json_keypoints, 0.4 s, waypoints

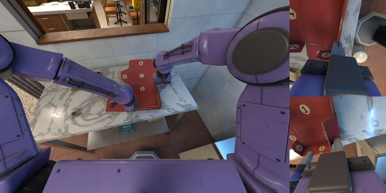R 511 -97 134, 0 -1 -100, 6 -100 1, 0. L 415 67 66, 18 -13 -97, -98 -7 -17, 2. Base. Head 0 55. Camera 122 0 612, 57 0 -82, 0 -100 0
{"right": {"points": [511.3, -96.5, 253.5, 510.7, -87.5, 133.4, 511.9, -107.4, 133.6]}, "left": {"points": [392.9, 83.6, 182.7, 403.7, 66.6, 63.8, 425.8, 68.1, 67.8]}, "base": [0.0, 0.0, 0.000], "head": [-0.001, 0.961]}

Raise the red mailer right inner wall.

{"right": {"points": [501.9, -56.7, 250.3, 500.7, -44.8, 130.4, 504.9, -64.9, 130.2]}, "left": {"points": [393.1, 83.9, 181.7, 404.9, 67.6, 63.0, 424.5, 68.8, 66.5]}, "base": [-0.1, 0.0, 0.000]}
